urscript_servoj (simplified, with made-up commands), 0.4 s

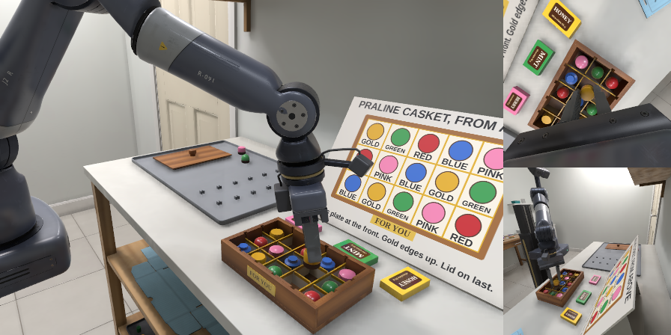R joints 53 50 66 2 54 -9, 416 -470 81, 12 -13 -98, -71 -71 0, 27. Torso joints 426. Base. Camera 9 -754 393, 65 68 -34, 72 -69 1
servoj([0.9314, 0.8776, 1.1495, 0.0280, 0.9374, -0.1633])
rq_move(193)
set_torso([0.426])
set_base([0.000, 0.000, 0.0000])

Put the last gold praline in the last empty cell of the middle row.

servoj([0.9265, 0.9220, 1.1617, 0.0281, 0.8815, -0.1600])
rq_move(199)
